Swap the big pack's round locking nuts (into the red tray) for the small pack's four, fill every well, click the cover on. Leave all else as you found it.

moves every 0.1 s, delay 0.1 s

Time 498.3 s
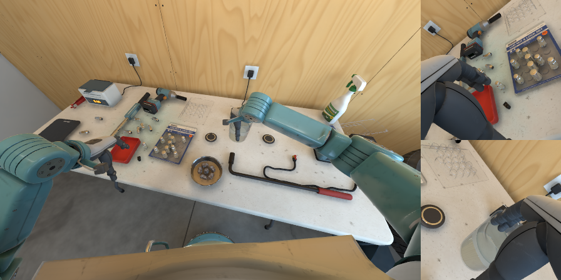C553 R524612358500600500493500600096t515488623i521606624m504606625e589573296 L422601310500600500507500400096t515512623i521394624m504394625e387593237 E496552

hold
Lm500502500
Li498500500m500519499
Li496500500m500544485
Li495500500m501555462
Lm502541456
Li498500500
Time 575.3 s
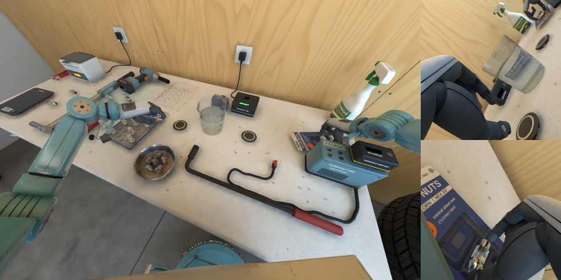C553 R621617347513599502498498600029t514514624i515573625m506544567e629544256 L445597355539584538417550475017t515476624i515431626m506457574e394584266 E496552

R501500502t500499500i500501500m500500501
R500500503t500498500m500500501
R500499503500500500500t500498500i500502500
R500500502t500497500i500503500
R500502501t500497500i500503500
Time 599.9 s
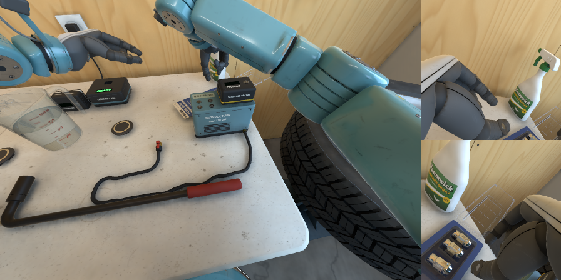C553 R500554362495598518574492566016t515525624i515569626m506543574e545531304 L450536349587541529529505405013t515473624i515433626m507457575e373545259 E496552

Re506477498
Re505475497
Re503475496
Re501476495
Re501475493
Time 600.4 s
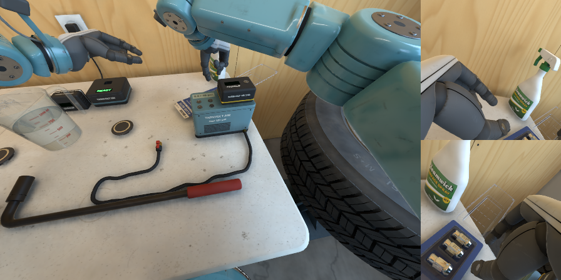C553 R500554362495598518574491566016t515525624i515569626m506543574e548517302 L450536349587541529529505405013t515473624i515433626m507457575e373545259 E496552

Re499480494
hold
hold
hold
L503495493
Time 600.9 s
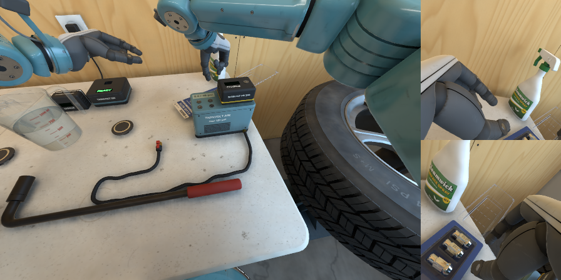C553 R499554362495598518574492566016t515525624i515569626m506543574e547512301 L450536349587541529529505405013t515473624i515433626m507457575e373545259 E496552

L508490486
L519491483
L530498486500501501500
L538511499
L540523513499502500500
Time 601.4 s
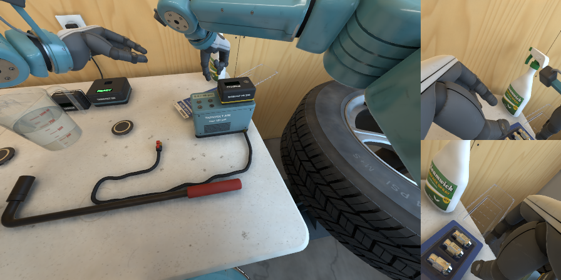C553 R500554362495598518574492566016t515525624i515569626m506543574e547512301 L459533343586541529529506404013t515473624i515433626m507457575e376546263 E496552

L538532522
R500498501i500499500 L533535527500501500500
R500489502500501501500 L529537531e528518522
R499483504499503501500 L526537533
R497496508498506503500 L522537534500500501500
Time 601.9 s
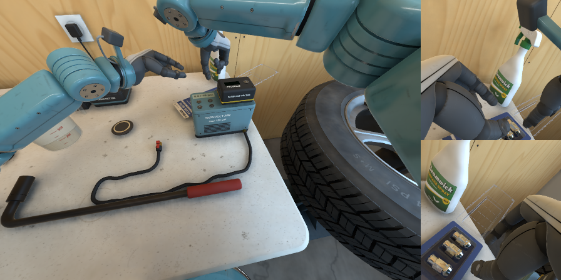C553 R499551362494598518575492566016t515525624i515568626m506543574e545510300 L478551356587542526526505404013t515473624i515433626m507457575e391557277 E496552

R496518512497508504500 L519539536
R497539512497507504500 L514539538500500500500
R498549508498505503500 L510536538
R498545505 L505528531501500500500
R499534502500502501500 L501519521
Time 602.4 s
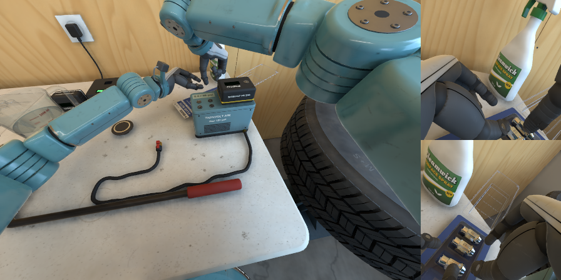C553 R498564367490599514582500557016t515525624i515568626m506543574e540519301 L486569374587542525525504403013t515473624i515433626m507457575e404562283 E496552

R499518500 L499509511
R500507500500500500500
L499500501
hold
L500501501
R500504500 L503506502
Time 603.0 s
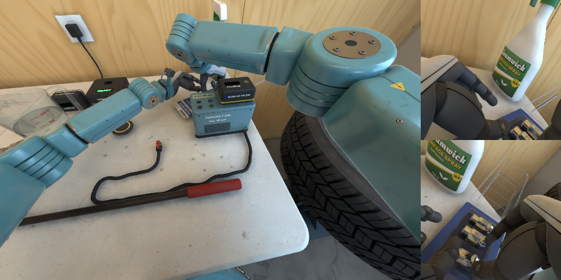C553 R498573368490598514583500556016t515525624i515568626m506543574e540525302 L487574379587542525525505403013t515473624i515433626m507457575e408562286 E496552

R499509501e499510501 L506511503e506501503
R499515502e498516502 L505512502
R499517502t500503500i500497500 L503510501
R499513501t500505500i500494500 L501509501
R499509501t500505500 L501506501
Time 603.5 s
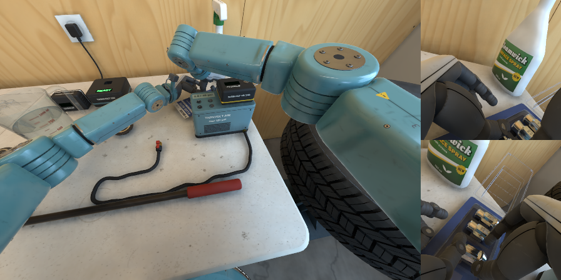C553 R497579368490599514583500556014t515526624i515567626m506543574e539530303 L489579380587542525525505403013t516473624i515433626m507457575e410563286 E496552

Rt500505500i500494500 L500504500t499501501
Rt500504500i500494500
Rt500503499i500496499
Rt501509497i502490496m500500498 L500502500t497502501
Rt502515495i503485494m500500497 Lt497503500
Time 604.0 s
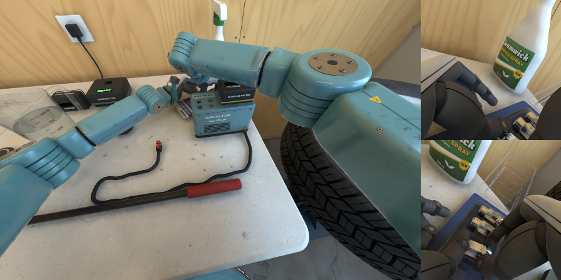C553 R497581368490598514583500556008t515530625i515562626m506543574e539531303 L489580381587542525525505403012t517472624i515433626m507457575e411563286 E496552

Rt502517495i503484494m500500497 Lt496503500
Rm500500497
Rm500500497 Lt495504500
Rm500500497 L500501500
Rt502517495m500500497 L498496499t495504500
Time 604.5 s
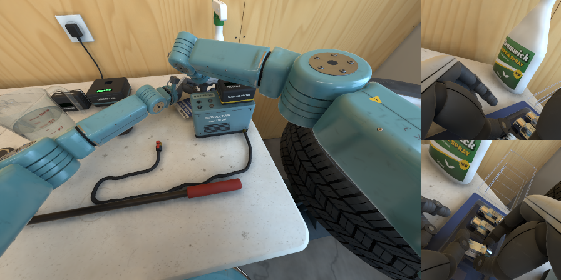C553 R497581368490598514583500556006t515531624i516560625m506544569e539531303 L489580381587542525525505403012t517472624i515433626m507457575e411563286 E496552

L495489497t495505501
R500496500m500500497 L489480492501501501500
R499490500 L483473485503503503500t501502500i500498500
R498477497500499501500m500500497 L475473475506506505500t503499500
R495466493499497503500 L471476466508508506500
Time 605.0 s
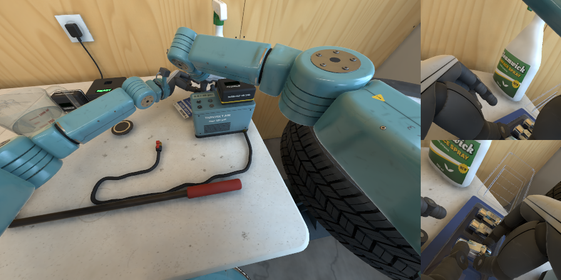C553 R497578368490598514583501556006t515531624i516561625m506544566e539530303 L483571375586544524522509403018t513477625i515432626m507457575e404560284 E496552

R489460486499494507500 L468478462508509506500
R483459480498491510500m500501498 L467480460508509507500e456472471
R479463475497489512500 L467480459509510507500
R476468472497487514500e519486500 L467480458509510507500
R476474471497487515500e519490500 L467481459509510507500
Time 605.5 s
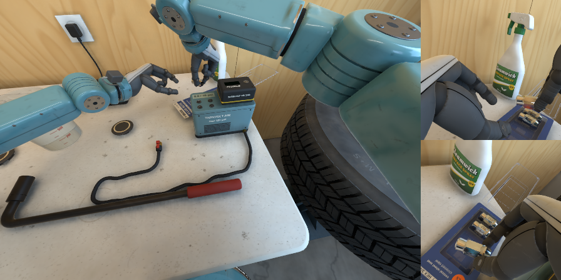C553 R486556357469595507570517570007t515531624i516561625m506545563e548519303 L464559352583552518503528404017t515476625i515431626m507457575e377545266 E496552

R476477471497487515500 L467481460509510508500
R476481471497487515500 L467480460509509508500
R475484472497487515500 L468480459509510507500
R475486472496487515500 L470481461509510507500
R475488472496487514500 L472482465508509506500
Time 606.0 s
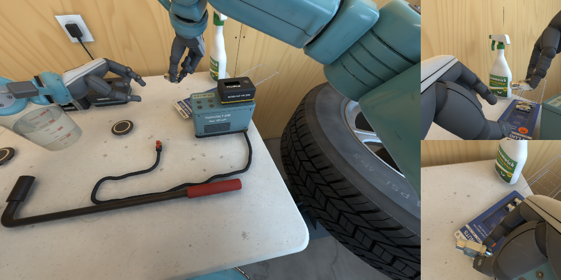C553 R473546342446584494546535581007t515531624i516561625m506545562e554519303 L447550333578560515485542410017t515476625i515431626m507457575e367540247 E496552

R476493472497486514500 L479486473506507505500
R475497472497486515500 L486491482504505503500
R476505473497487514500e505519503 L493495492
R478512476497489513500e504522503
R484517482498492510500e504522502
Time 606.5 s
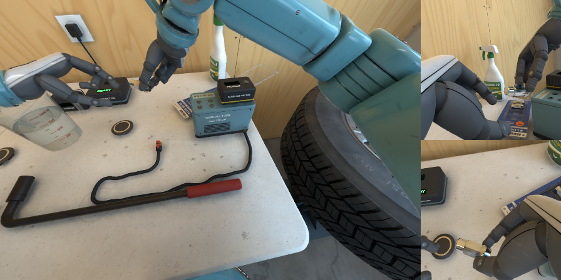C553 R460544326431567474515548587007t515531624i516561625m506545562e556526305 L439545322576564513475548416017t515476625i515431626m507457575e363538234 E496552

R490516489499495506500
R495510495500497503500
hold
hold
hold
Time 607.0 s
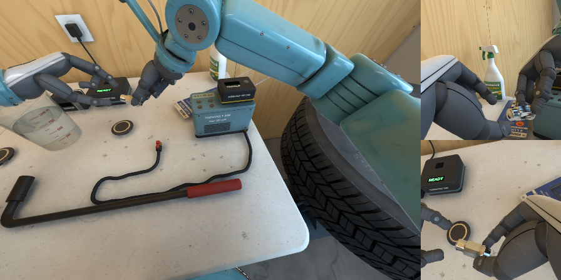C553 R456549322427561469505550587007t515531624i516561625m506545562e557534305 L439545322576564513474548416017t515476625i515431626m507457575e363538234 E496552

L503502499500499500500
L507504497501498501500
L510505497501498501500
L512506497t500495500i500503500
L511505499500499500500t500493500i500506500
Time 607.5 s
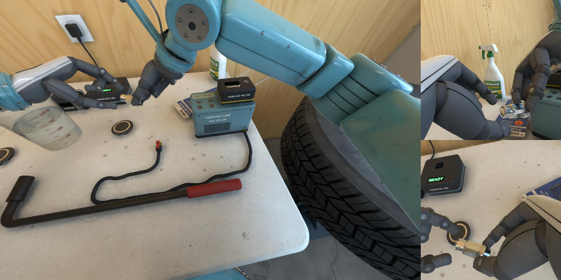C553 R456549322427561469505550587007t515531624i516561625m506545562e557534305 L443547321575564515476548416016t515475625i515432626m507457575e363538234 E496552

L508504500t500493500
Lt500494500i500506500
Lt500494500i500506500
Lt500494500i500504500
Lt500496499i501505499
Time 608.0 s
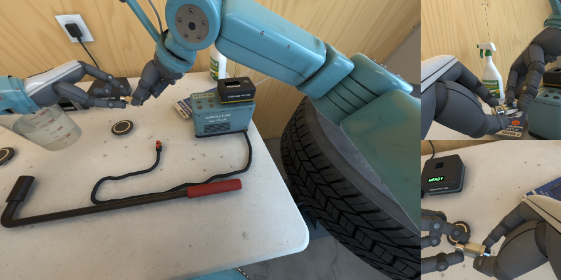C553 R456549322427561469505550587007t515531624i516561625m506545562e557534305 L445548322575564516476548416004t515467625i515438626m507457575e363539235 E496552

Lt501490496i502511496m500500498
Lt502484494i503517494m500500497
Lt502482493i503518493m500500497
Lm500500497
Rt503517495 Lm500500497 E502500
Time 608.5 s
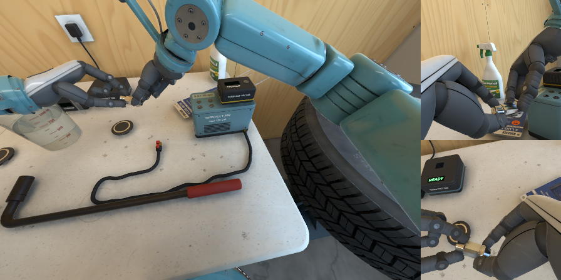C553 R456549322427561469505550587007t515531624i516561625m506545562e557534305 L445548322575564516477548416002t516465624i516439626m507457571e363539235 E496552

Lm500500497 E519496
Lm500500497 E549490
E581483
Lt501484494m500500497 E601479
E603479
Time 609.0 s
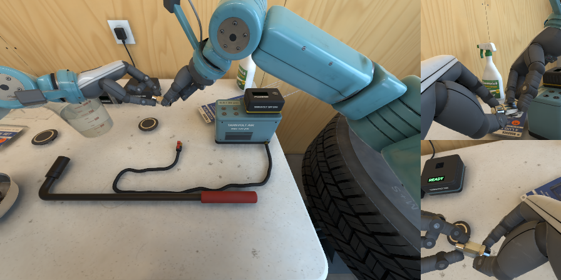C550 R477550328422561486524550583007t516531624i516561625m506545562e572534289 L467549330576564498458548423002t516465624i516439626m507456568e367539265 E509549

Lm500500497 E584483
E552490
Lm500499498
hold
hold
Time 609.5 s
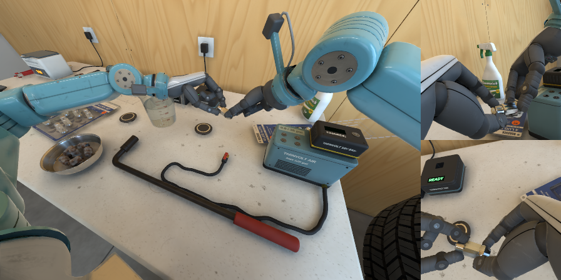C546 R511551328422561514552550569007t516531624i516561625m506545562e587536258 L502550334571564472434548443003t516465624i516440626m507456564e386541307 E530545

hold
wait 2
R500499500t502512496i501489496 L500499500
R501497500t500504499i500497499 L500497500
Rt500499500i500501500
Rt500499500i500501500 L499499500t500489497i502513496m500499499
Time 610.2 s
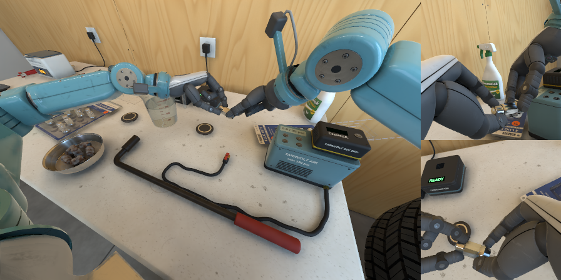C546 R512551328422561515552550569009t515530625i516562625m506545562e587535258 L503549334571564471433548443003t515465624i516440626m507455564e387541308 E530545

R503497499t500498500i500502500 L496499503t500493498i501508497
R508494498t500498500i500502500 L492497505
R514489498499501499500t500495500i500506500m500500502 L484493507500498502500
R521486499498503497500t500498500i500503500m500499505 L474490509500495506500i501508498
R528488502497506494500t500498500i499503500m500500507 L461489509500491510500t502490497i501509497
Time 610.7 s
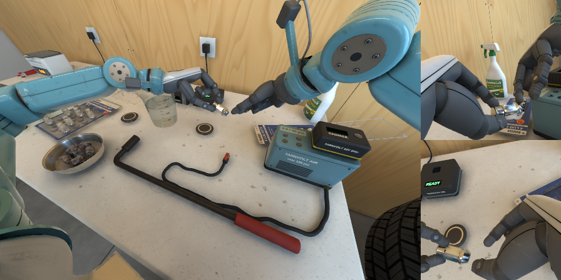C546 R518546328424563516555550567015t515526625i516567625m506544565e589533256 L496547337569567474433545441005t514467624i516440625m507454563e383538304 E530545

R533494505496509491500m500500506 L453492508500488513500t503488497i502511497
R536501508495511488500m500500502 L449496508500487515500t502486496i502513496
R538507509494513486500m500500502 L448499508500487516500t503485495i503514495
R539512509494513486500m500500502 L448499508500488515500t503483494i503516494e485495472
R539514509494513486500 L449500508500488515500i503517494e488497475
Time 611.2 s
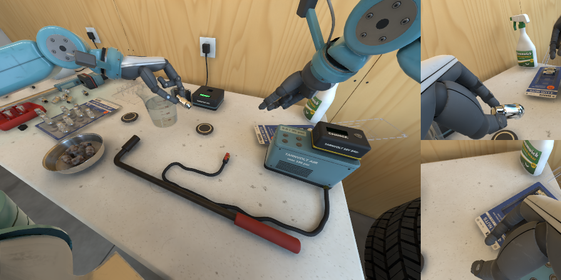C546 R538548332443579523577541550016t515525625i515568625m506544570e589526255 L468545342554584488439529426004t514466624i517440625m507454563e372532287 E530545

R539516510494513486500m500500502 L449501509500487515500e490495476
R538516510495513486500m500500502 L449502509500487516500
R538518510495513486500 L449503508500487516500
R538520510494513486500m500500502e489496506 L449503508501487515500
R538522510494513486500 L449503509501488515500
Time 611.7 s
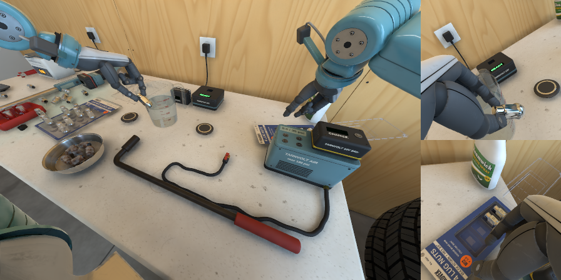C546 R561559337471593523594523525016t515525625i515568625m507544573e586523257 L440547347530595499454514413003t515465624i517440626m507454563e368529275 E530545

R537523510495513486500 L449504509500488516500e497495487
R536527510495513486500 L450505509500487516500e498496489
R533528509495512487500 L450505509500487515500
R524524506496508491500 L449505509500487515500t504483494
R515519504498505494500 L450506509500487516500
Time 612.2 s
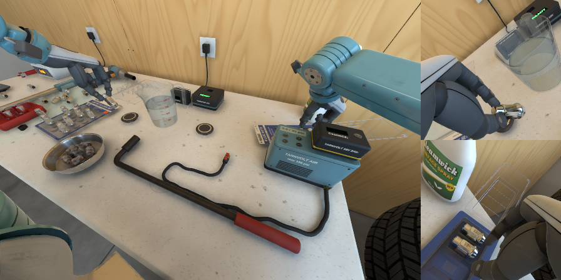C546 R578571341496598518600504504016t515525625i515568625m507544574e579527262 L414549351505600503471504404003t515465624i517440626m507454563e367526270 E530545

R507511502 L450506509501487516500
R502504501 L449507509501487515500
L450508510500487515500e501494499
L450509510500487516500e501496502
L450511510500487516500e501496502
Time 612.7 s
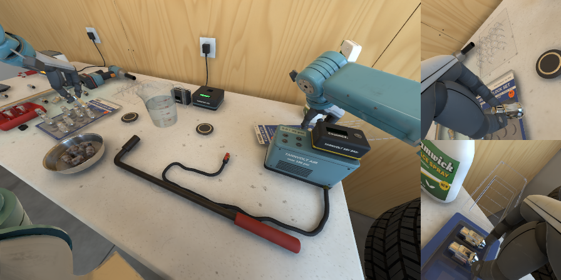C546 R581575342500598517600500501016t515525625i515568625m507544574e576530263 L382554357473596500497499400003t515465624i517440626m507454563e368522267 E530545

L449511510501488515500e502496504
L450513510501488515500e502497507
L451515510501488515500
L459516509500489513500t504483494
L470517507500492510500
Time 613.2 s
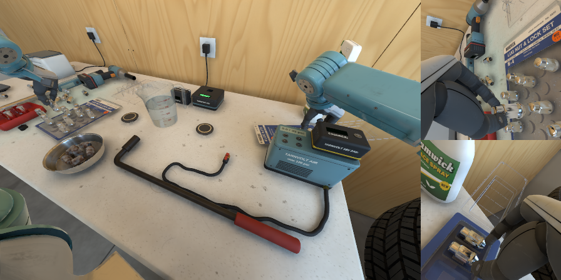C546 R581575342500598517600500501016t515525625i515568625m507544574e576530263 L355560361450586491520502402003t515465624i517440626m507454563e369520270 E530545

L485512505
L495504502501499502500
L500500500
hold
hold
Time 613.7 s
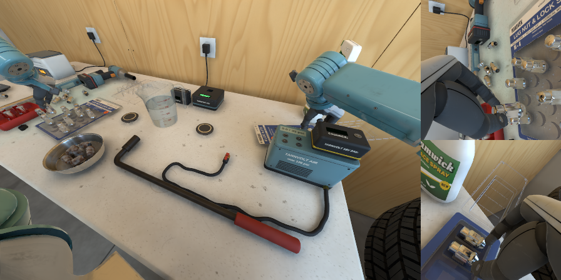C546 R581575342500598517600500501016t515525625i515568625m507544574e576530263 L351563362446584490523503403003t516465624i517440626m507454563e369520272 E530545

hold
L501500501
hold
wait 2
L500505500
L500512499t504483494
